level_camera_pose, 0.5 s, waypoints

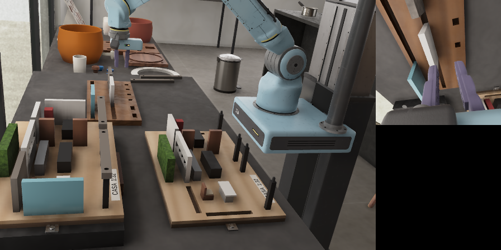R -201 366 1325, 0 100 0, 97 0 22, 23. Base. Camera 508, 4 40 92, 99 -11 0
R450592581500600500597500522023 B500500500

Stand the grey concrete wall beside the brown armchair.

R438597601500600500597500522023
